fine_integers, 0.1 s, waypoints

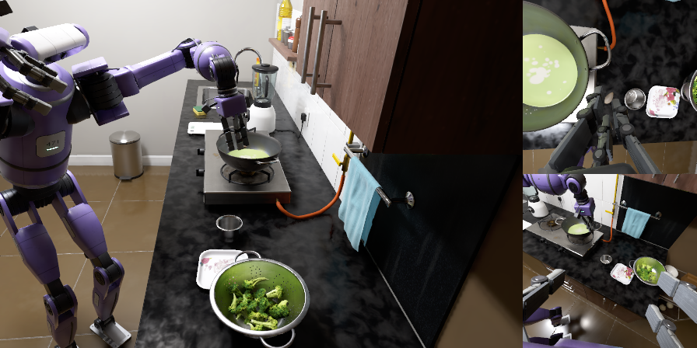R 450 -110 552, 29 72 -63, 90 -43 -8, 128. L 519 406 289, 24 8 -97, 86 -49 17, 8. Camera 1224 -440 777, -51 72 -48, 79 61 7
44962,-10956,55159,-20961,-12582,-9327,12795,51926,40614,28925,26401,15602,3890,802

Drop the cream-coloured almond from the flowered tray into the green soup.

44941,-10959,55164,-20978,-12584,-9330,12796,48004,48986,27925,24387,18970,4777,784
